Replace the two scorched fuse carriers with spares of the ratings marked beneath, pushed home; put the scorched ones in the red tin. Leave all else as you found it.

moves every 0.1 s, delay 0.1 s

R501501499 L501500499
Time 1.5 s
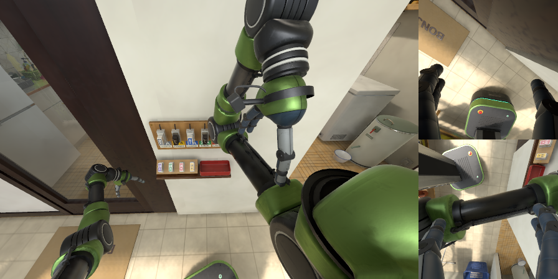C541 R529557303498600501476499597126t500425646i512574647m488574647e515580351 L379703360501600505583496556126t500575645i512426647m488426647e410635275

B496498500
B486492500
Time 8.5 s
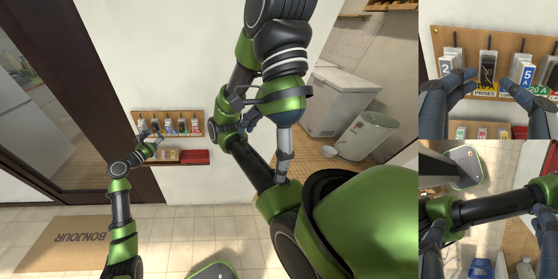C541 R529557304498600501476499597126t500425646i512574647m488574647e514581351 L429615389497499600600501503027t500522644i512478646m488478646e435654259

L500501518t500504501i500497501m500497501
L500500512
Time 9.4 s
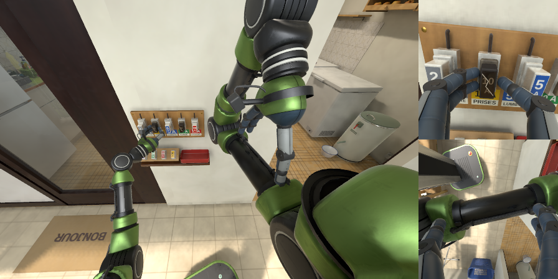C541 R529557304498600501476499597126t500425646i512574647m488574647e514581351 L429615395497500600600500503024t500522645i512480647m488480647e434652263

Lt500496500i500505500m500505500
Li500502500m500505500
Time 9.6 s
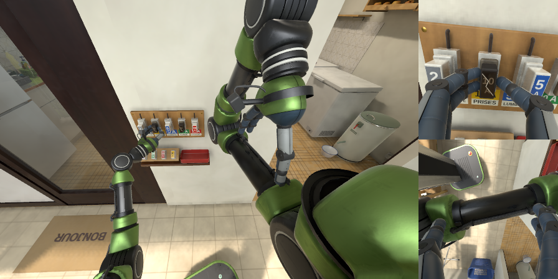C541 R529557304498600501476499597126t500425646i512574647m488574647e514581351 L429615395497500600600500503022t500520645i512482647m488482647e434652263

Lt500499501i500499500m500499500
Lt500491497i500509497m500508497
Lt500480491i500517493m500517493
Lt500473485i500524489m500524489
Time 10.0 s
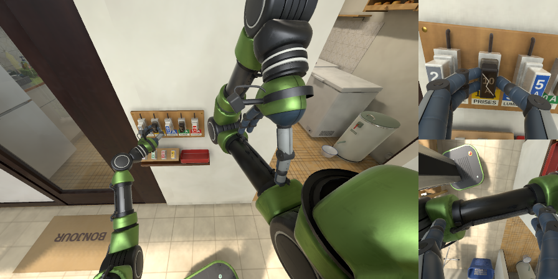C541 R529557304498600501476499597126t500425646i512574647m488574647e514581351 L429615395497500600600500503017t500517645i512483647m488483647e434652263

L500501498i500523490
L500500494i500524490
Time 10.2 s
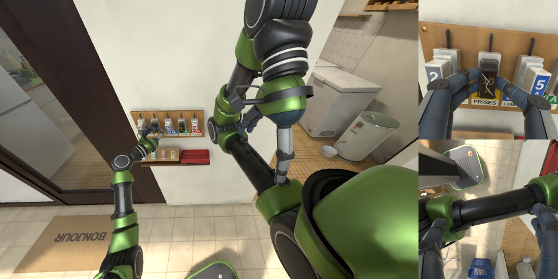C541 R529557304498600501476499597126t500425646i512574647m488574647e514581351 L429615395497500600600500503016t500516644i512483646m488484646e434652263

L500500487t500475487m500524490
L500500476
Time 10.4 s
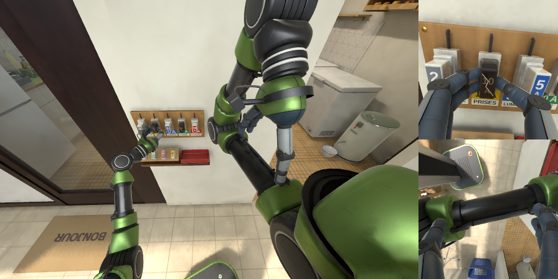C541 R529557303498600501476499597126t500425646i512574647m488574647e514581350 L429615394497500600600500503016t500516644i512483647m488484646e434652262

L502501463499501500500
L509507455496500499500
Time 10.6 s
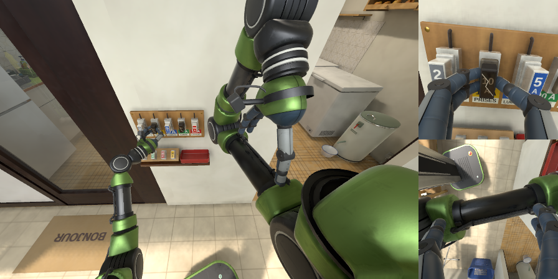C542 R529557303498600501476499597126t500425646i512574647m488574647e515580350 L429615391497500600600500503016t500516644i512484647m488484647e434653260

L518515458492500499500
L531528474486500499500
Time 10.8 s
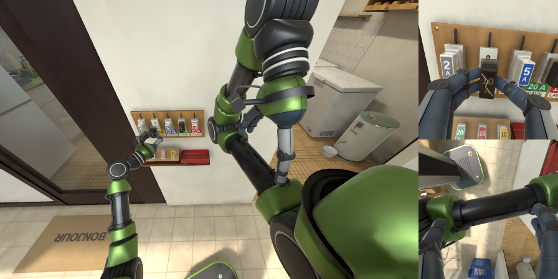C541 R529557303498600501476498597126t500425646i512574647m488574647e515580351 L432617382497504600600500503016t500516644i512484647m488484647e437657253

L541537490481500500500
L547543500478500500500
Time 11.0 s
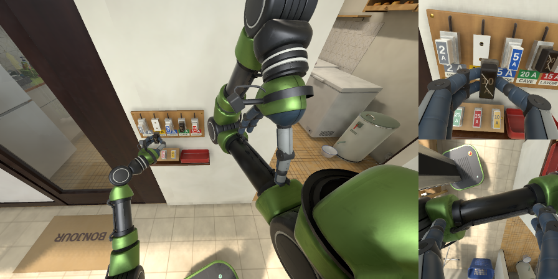C541 R529557304498600501476499597126t500425646i512574647m488574647e514581351 L436621380497511599600500503016t500516644i512484647m488484647e438658251

L549544503477500500500
L548544504477500499500
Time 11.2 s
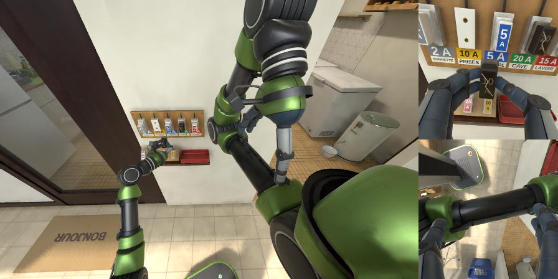C541 R529557304498600501476499597126t500425646i512574647m488574647e514581351 L446631380497527596600500503016t500516644i512484647m488484647e442659251

L547543506477500499500
L544544511477500499500
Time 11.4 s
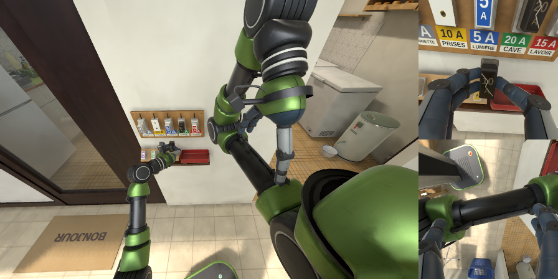C541 R529557304498600501476499597126t500425646i512574647m488574647e514581351 L452637381497537593600500503016t500516644i512484647m488484647e443658252

L540545518477500500500
L534545527477500500500
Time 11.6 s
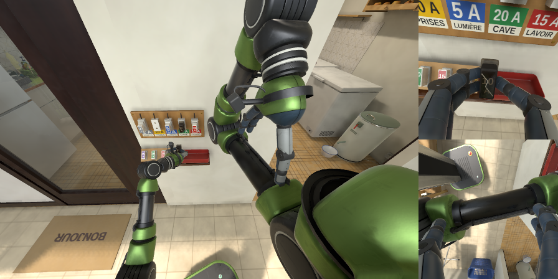C541 R529557304498600501476499597126t500425646i512574647m488574647e514581351 L462647384497552585600500503016t500516644i512484647m488484647e446656258

L529545533478500500500
L520543532483500499500
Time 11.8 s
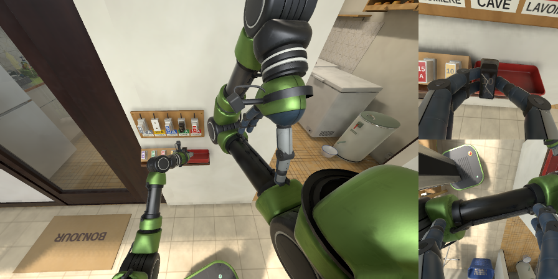C541 R529557304498600501476499597126t500425646i512574647m488574647e514581351 L467655389497563577600500504016t500516644i512484647m488484647e448652265

L513539527489501499500
L505532518
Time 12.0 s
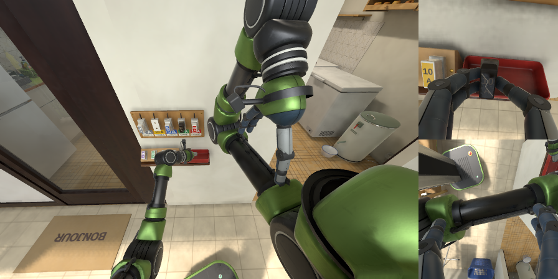C541 R529557304498600501476499597126t500425646i512574647m488574647e514581350 L470663394497570572600500504016t500516644i512484647m488484647e449648270

L501523511
L500514505500500500500
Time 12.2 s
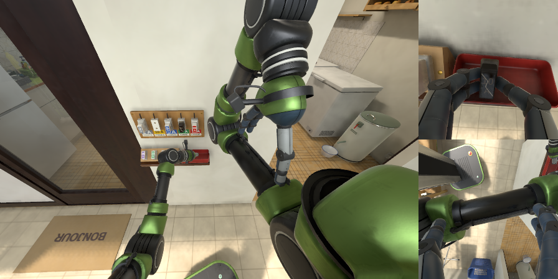C541 R529557303498600501476499597126t500425646i512574647m488574647e514581350 L470667396498571571600500503016t500516644i512484647m488484647e449647272

hold
hold
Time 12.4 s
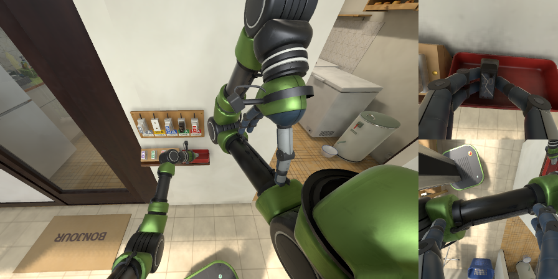C541 R529557303498600501476499597126t500425646i512574647m488574647e514581351 L470669398498571571600500503016t500516644i512484647m488484647e450647273

hold
hold
hold
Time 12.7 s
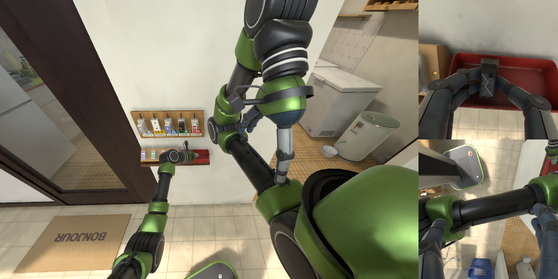C541 R529557304498600501476499597126t500425646i512574647m488574647e514581351 L470669398498571571600500503015t500516644i512484647m488484647e450647273

Lt500487495i500513495m500513495
Lt500500501i500501500m500501500
Lt500501500i500499500m500499500
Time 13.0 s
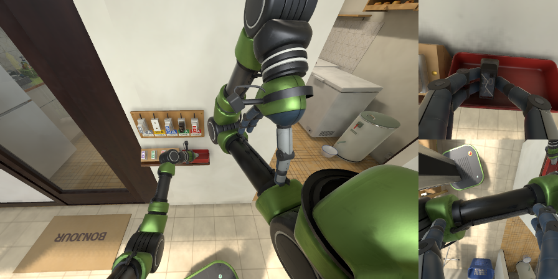C541 R529557304498600501476499597126t500425646i512574647m488574647e514581351 L470669398498571571600500503016t500517644i512483647m488484647e450647273

Lt500502500i500497500m500497500
Lt500503499i500496500m500496500
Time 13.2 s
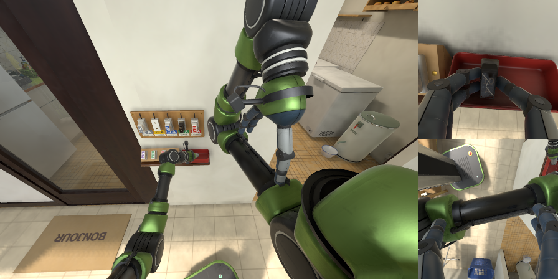C541 R529557304498600501476499597126t500425646i512574647m488574647e514581351 L470669398498571571600500503019t500518645i512482647m488482647e450647273

L499501499t500505500i500494500m500494500
Lt500506501
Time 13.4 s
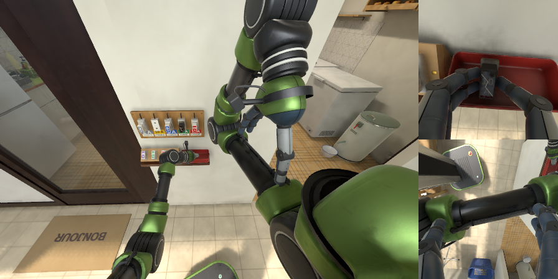C541 R529557304498600501476499597126t500425646i512574647m488574647e514581351 L470669398498571571600500503022t500519644i512480647m488481647e450647273

Lt500504501
Li500499500
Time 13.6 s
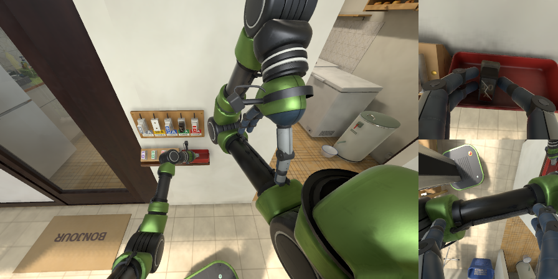C541 R529557304498600501476499597126t500425646i512574647m488574647e514581350 L470669398498571571600500503029t500523645i512477647m488477647e450647273

hold
L500496495
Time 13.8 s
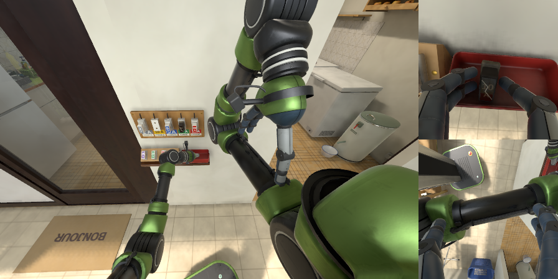C541 R529557304498600501476499597126t500425646i512574647m488574647e514581351 L470669398498571571600500503032t500525645i512476647m488476647e450647273

L500488489
L500478481499500500500
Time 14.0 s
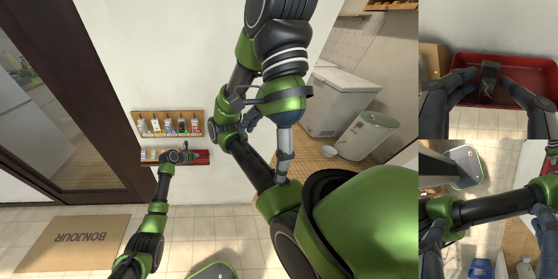C541 R529557304498600501476499597126t500425646i512574647m488574647e514581351 L470668397498571571600500503032t500525645i512476647m488476647e450647272

L499469473
L489469473498500500500
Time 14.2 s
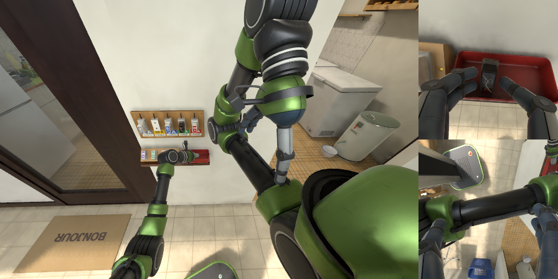C541 R529557303498600501476499597126t500425646i512574647m488574647e514581351 L470663392498571570600500503032t500525645i512476647m488476647e450649270

L471476478496500500500
L454485487495500500500
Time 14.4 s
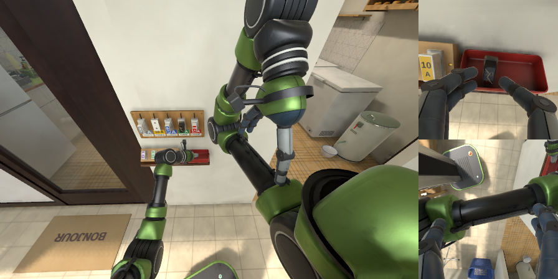C541 R529557304498600501476499597126t500425646i512574647m488574647e514581351 L469659389498572570600500503032t500525645i512476647m488476647e449649269

L442493495495500499500
L444501501496500499500
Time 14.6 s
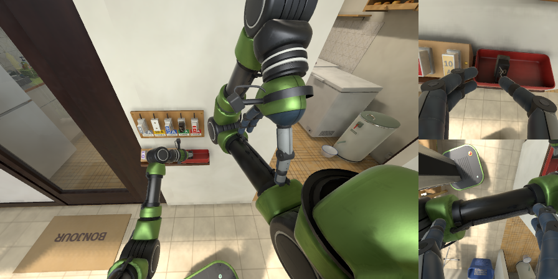C541 R529557304498600501476499597126t500425646i512574647m488574647e514581351 L458656387498574567600500503032t500525645i512476647m488476647e444649269

L452508507496500500500
L468514511
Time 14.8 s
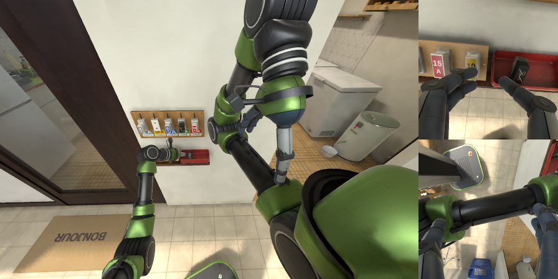C541 R529557304498600501476499597126t500425646i512574647m488574647e514581351 L451657387499576566600499503032t500525645i512476647m488476647e443648270

L483518514
L494519515
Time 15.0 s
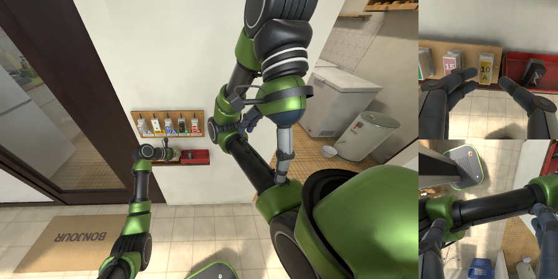C541 R529557304498600501476499597126t500425646i512574647m488574647e514581351 L445660390498577564600500503032t500525645i512476647m488476647e439646273

L498518514
L500513510
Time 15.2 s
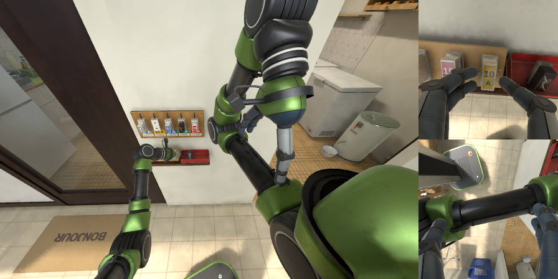C541 R529557303498600501476499597126t500425646i512574647m488574647e514581351 L444663392498577564600500503032t500525645i512476647m488476647e439646273

L500508505
hold
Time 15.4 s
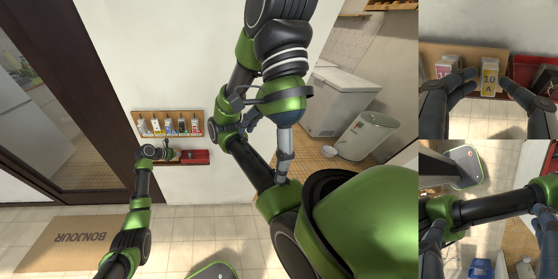C541 R529557303498600501476499597126t500425646i512574647m488574647e514581350 L444665394498577564600500503032t500525645i512476647m488476647e439644275

hold
hold
Lt500496500i500506499m500506499
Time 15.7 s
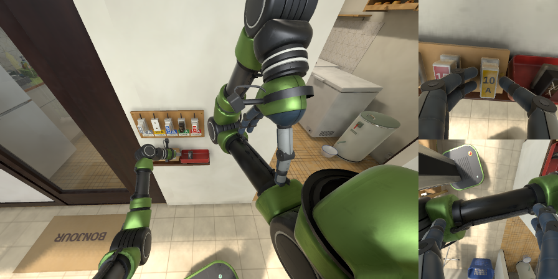C541 R529557303498600501476499597126t500425646i512574647m488574647e514581351 L444665394498577564600500503032t500525645i512476647m488476647e439644275

hold
Lt500496501i500506500m500506500
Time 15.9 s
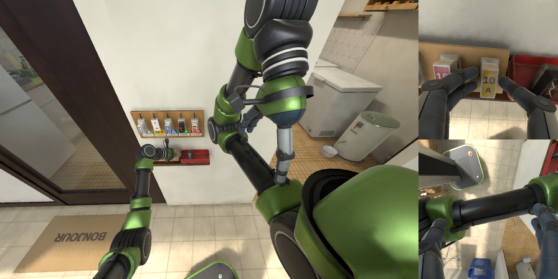C541 R529557303498600501476499597126t500425646i512574647m488574647e514581351 L444665394498577564600500503026t500522645i512479646m488479646e439644275

Lt500496500i500505500m500505500
Lt500495500i500504500m500504500
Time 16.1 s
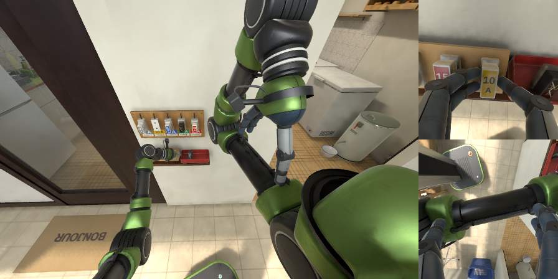C541 R529557303498600501476499597126t500425646i512574647m488574647e514581351 L444665394498577564600500503021t500520646i512482647m488482647e439644275

Lt500494500i500505500m500505500
Lt500495498i500504499m500504499
Lt500484493i500512495m500512495
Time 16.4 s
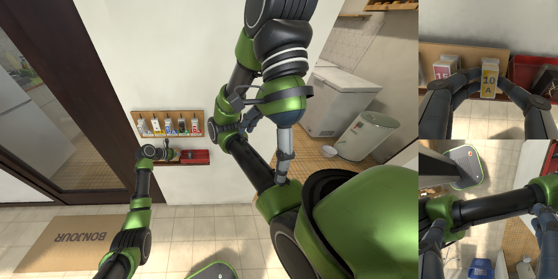C541 R529557303498600501476499597126t500425646i512574647m488574647e514581351 L444665394498577564600500503019t500519646i512483647m488483647e439644275

Lt500474486i500520490m500520490
Lt500472485i500523489m500522489
